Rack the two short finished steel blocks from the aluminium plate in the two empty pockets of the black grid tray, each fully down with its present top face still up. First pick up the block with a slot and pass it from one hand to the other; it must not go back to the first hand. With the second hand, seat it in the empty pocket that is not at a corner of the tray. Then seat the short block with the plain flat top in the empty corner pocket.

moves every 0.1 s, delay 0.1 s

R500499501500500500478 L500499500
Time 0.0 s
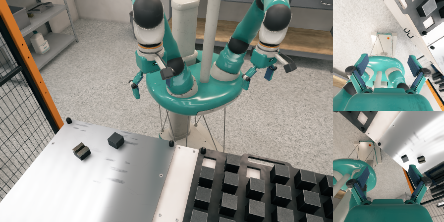C543 R487607384500600500412500452096e481569453 L575623413500600500412500452096e593575482

R493503501499499499500
R483510501498498498500
R471517503497497497500
R461523504495495496500 L499498501
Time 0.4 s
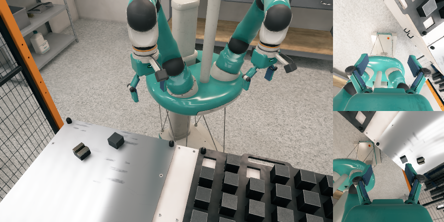C543 R482611384502600498413501450076e479569455 L575624413500600500412500452096e593575481

R455527504494494496500
R453529504494494496500
R452529504494494496500
R452529504494494496500
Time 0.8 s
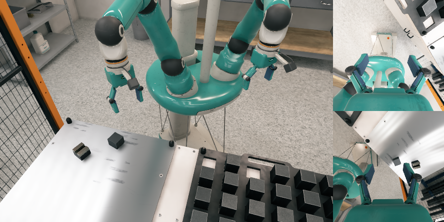C543 R463623386509599491418502443074e477568461 L575623413500600500412500452096e593575481

R452529504494494496500
R453529504494494496500
R453529504494494496500
R452529504494494496500
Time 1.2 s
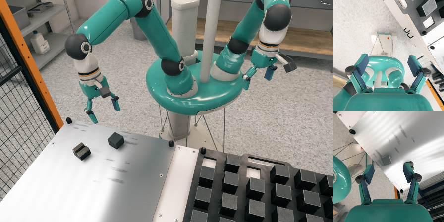C543 R443636388518597483424503435074e473570458 L575623413500600500412500452096e593575482

R452529503494494496500
R453530504494494496500
R453531504494494496500
R454531503494494495500
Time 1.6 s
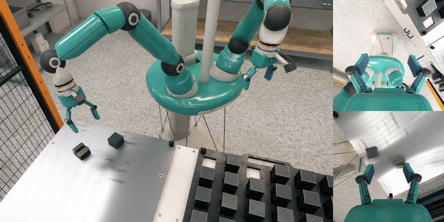C543 R422649389526594477430502429074e462578450 L575623413500600500412500452096e593575482

R461534502494494495500
R470539500494494496500
R483535498495495497500
R494525497497497498500
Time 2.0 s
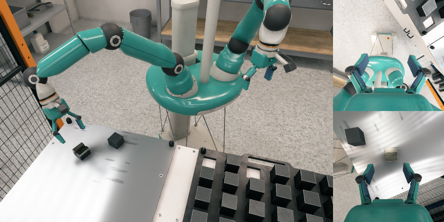C543 R407664390535589472437501422074e447593445 L574623413500600500412500452096e593575482

R500513498498499499500
R502504499
R501500500500500500500
hold
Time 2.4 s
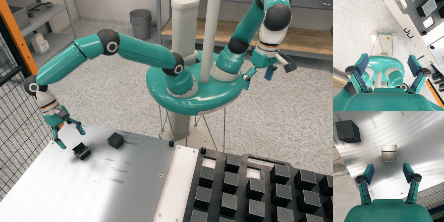C543 R407670389537588470438500421074e443598444 L575623413500600500412500452096e593575482

hold
R502503499
R504508497
R506512494
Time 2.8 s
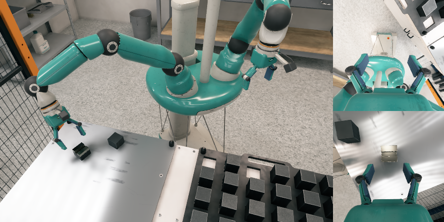C543 R407671389537588471438500421074e443598443 L575623413500600500412500452096e593575482

R506513494501500500500
R506513495
R505510495
R503506497
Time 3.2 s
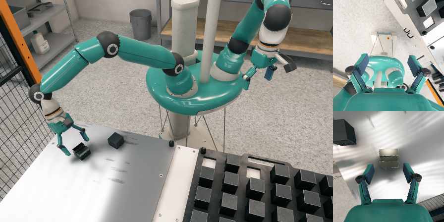C543 R410677386537588471438501421074e443600442 L575623413500600500412500452096e593575482

R501502499
hold
R500499500500500501460
R500499500500500500460
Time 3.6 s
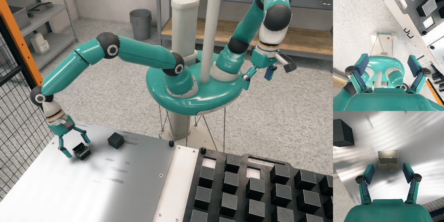C543 R410678386537588471438500421074e443600441 L575623413500600500412500452096e593575482

R500499500500500500460
hold
hold
R500498501
hold
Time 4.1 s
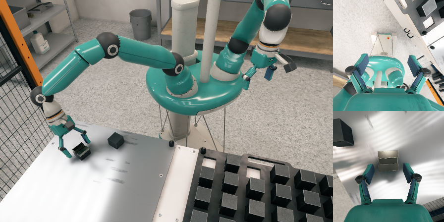C543 R410678385537588471438500421074e443600441 L575623413500600500412500452096e593575482

hold
R500499500500500500460
R500499500500500500460
R500499500500500500460
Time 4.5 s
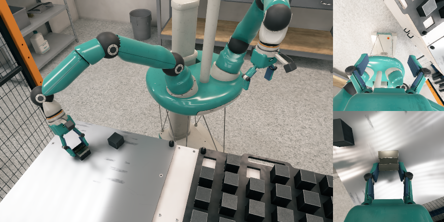C543 R410678386537588471438500421045e444600441 L575623413500600500412500452096e593575482

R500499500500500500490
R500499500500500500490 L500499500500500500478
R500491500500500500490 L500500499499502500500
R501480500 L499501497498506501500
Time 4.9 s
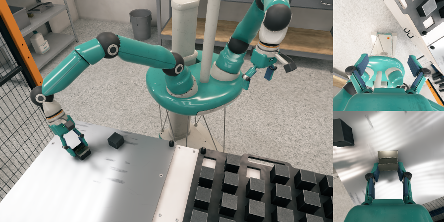C543 R410678386537588471438500421045e443600441 L575623413500600500412500452096e593575481

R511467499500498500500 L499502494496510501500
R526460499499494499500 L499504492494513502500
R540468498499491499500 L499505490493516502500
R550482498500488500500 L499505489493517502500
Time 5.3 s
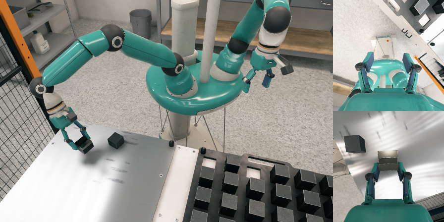C543 R417666385538588473443500418045e448593442 L574625410497600494406495467074e594575482

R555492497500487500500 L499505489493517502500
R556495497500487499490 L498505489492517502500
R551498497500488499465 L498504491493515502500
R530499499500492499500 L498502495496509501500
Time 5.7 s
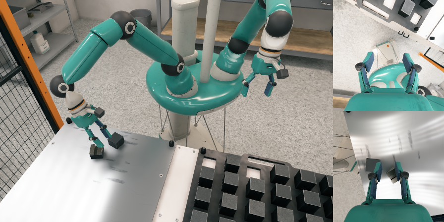C543 R441662383543588481459500409033e458583444 L573628405492598485401491492074e596574483

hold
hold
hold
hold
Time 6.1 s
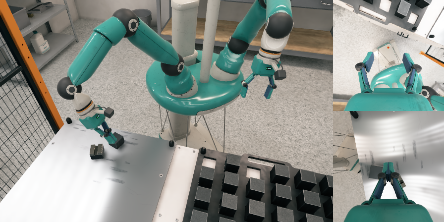C543 R445662383544588483463500407000e461581445 L573629404491598483401490498074e596574483

R492498500500496500540
R483497499500492500540
R474497498500488500540
R469498497500485500540
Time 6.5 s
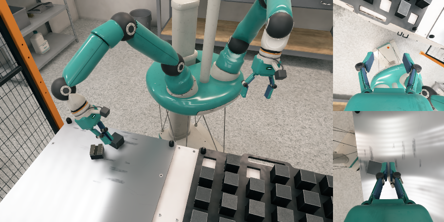C543 R441662383545588486471500404011e459584443 L573628404490598483401490497074e596574484

R467504497500483500540
R468511497500482500540
R471516498500483500529
R474517498500485500500
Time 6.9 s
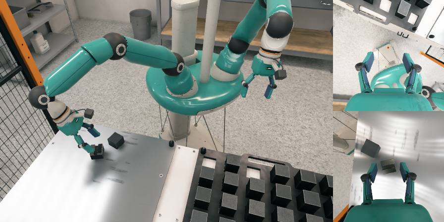C543 R427665382547588498496500400066e450597435 L573629404490598483401490497074e597574484

R481513498500489500500
R488508499500493500500
R495503500
hold
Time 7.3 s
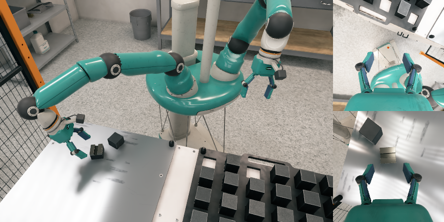C543 R420670381547588505510500401074e444613428 L573629404490598483401490497074e597574484

hold
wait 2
R500498500
hold
hold
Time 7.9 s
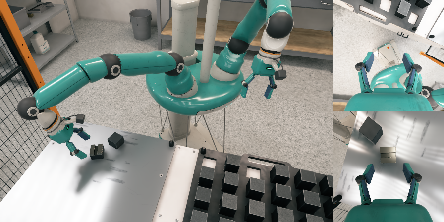C543 R420670381547588505510500400074e444614428 L573629404491598483401490497074e596574484

hold
R504507501500499500500
R508516502
R509518502
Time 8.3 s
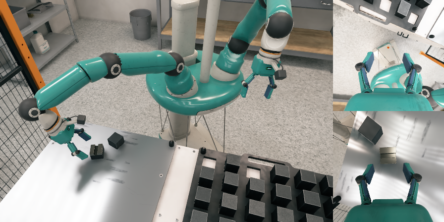C543 R421672381547588505511500401074e444613428 L573629404491598483401490497074e596574484

R508515501499499501500
R505508500
hold
R499499501
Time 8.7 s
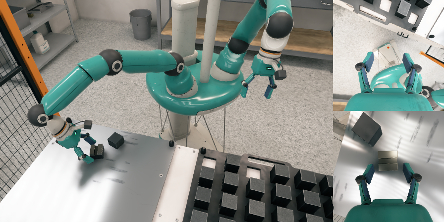C543 R424678381546588505512500401074e446610429 L573629404491598483401490497074e596574484

R499499501500500500460
R500499501500500500460
R500499500500500500460
R500499500500500500460
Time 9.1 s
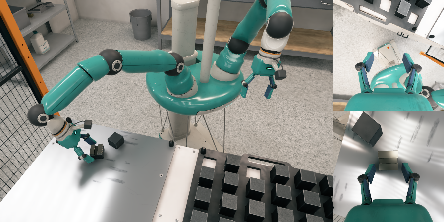C543 R424678381546588505512500401063e446610429 L573629404491598483401490497074e596574484

R500499500500500500460
R500499500500500500460
R500497500500500500490
R500487500500500500490
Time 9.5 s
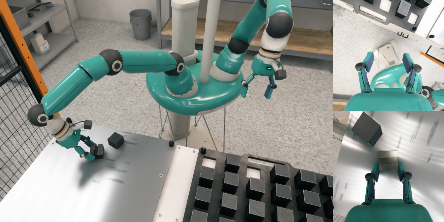C543 R424678381546588505512500401045e446610429 L573628404491598483401490497074e596574484

R504474500500500500490
R516464500500499500500
R530462501500498499500
R543472499500496499500
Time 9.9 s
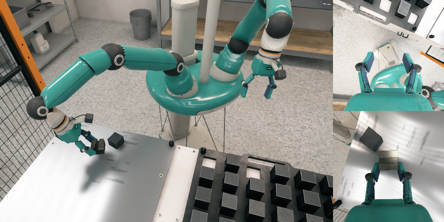C543 R428668381546589506513500401045e448605430 L573628404491598483401490497074e596574483

R552485499500495499500 L500499500500501500500
R556493498500495499500 L500500498498504501500
R555494498500495499500 L499502495497508501500
R555494499500495499500 L499503493495512501500
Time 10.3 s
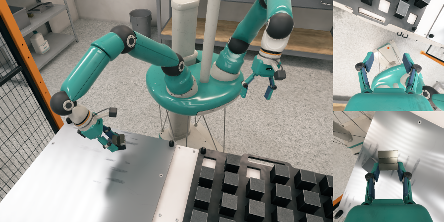C543 R450663380545589509519500402045e459590434 L573629403489598482401489502074e597574483

R555494499500496499500 L498505491493515502500
R556493498500496499500 L498505490493516502500
R556493498500495499500 L498504490493517502500
R555494498500495499500 L498505489493517502500
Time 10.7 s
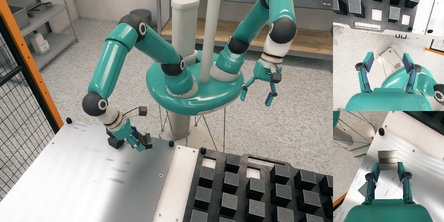C543 R474661379545589512526500403045e468583436 L572631399482596476404488524074e598575483

R555494498500495499500 L498506489492517503500
R556494498500495499500 L498505490492517503500
R556494498500495499500 L498504490493517502500
R555494498500496499500 L498505490493518502500
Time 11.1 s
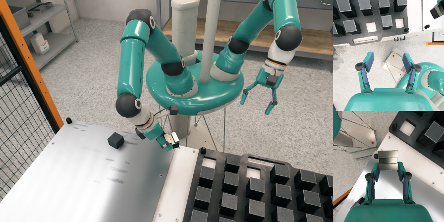C543 R498660378543589515533500406045e475579436 L571634394472592472414489549074e601576481

R555494498500496499500 L498505489492518502500
R556494498500495499500 L498505490492517502500
R556494498500495499500 L498505491493517502500
R555494498500495499500 L498505490493517503500
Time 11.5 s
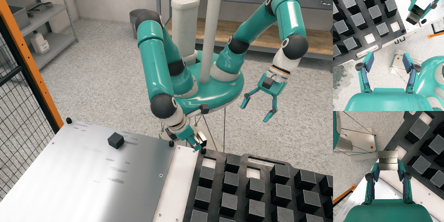C543 R522658377542589518540500408045e482579433 L570637389462588471430493571074e602579478

R555494498500496499500 L497506489493517503500
R552494497500496499500 L493513488493515502500
R547494498500496499500 L488521488494512501500
R535495499500497498500 L483527488497508501500
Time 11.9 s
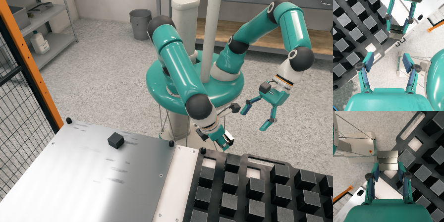C543 R544657376540589521546500411045e492580427 L568642384452584473448498586074e604584472

R522496499 L481528490
R510497499500499499500 L484523493
L489515496499500500500
L495506498
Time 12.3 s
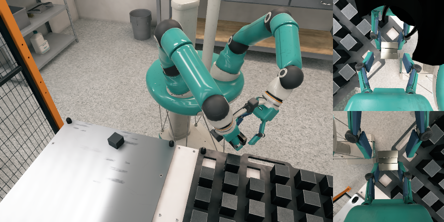C543 R553657376541589522548500412045e498582425 L561653380451583474453499588074e601590465

hold
R499497501
hold
hold
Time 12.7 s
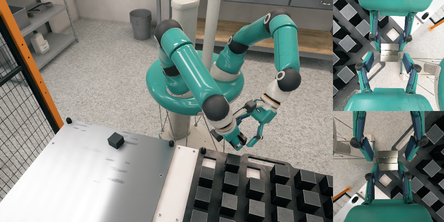C543 R553657376541589522548500412045e498582424 L561654379450583474453500588074e600591464

hold
hold
L499497502
R499496502
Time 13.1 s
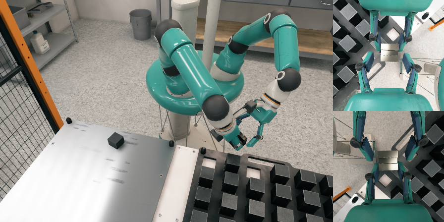C543 R553657376541589522548500412045e498582424 L561654379450583474453500588074e600591464

hold
hold
hold
L500499502
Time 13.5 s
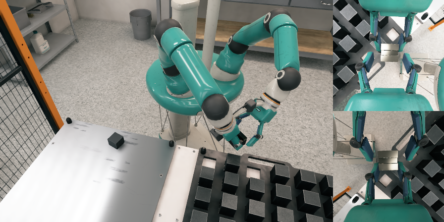C543 R553656376541589522548500412045e498582425 L561654380450583474453500588074e600590465

L499499503499500500460
L499499503499500500460
L500498502499500500460
L500498501500500500460
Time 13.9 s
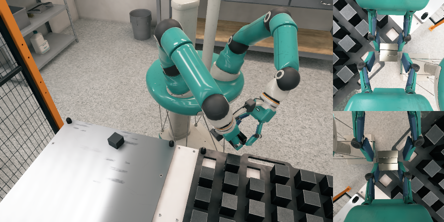C543 R553656376541589522548500412045e498582425 L560654380450583473453500588064e600590465

L500498501500500500460
L499499501500500500460
R500499501500500500520 L499499501500500500490
L500499501500500500490
